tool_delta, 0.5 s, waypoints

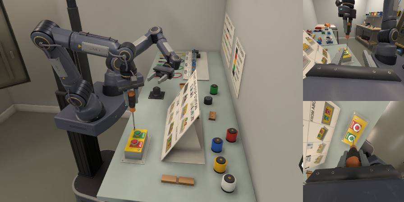R -110 525 861, 0 100 0, -92 0 -40, 32. L -8 539 1091, -55 8 -83, -83 0 55, 56. Base. Camera 769, -2 52 85, 100 4 0

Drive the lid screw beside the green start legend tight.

R474495508500500410468 L500500500500500500500 B500500500
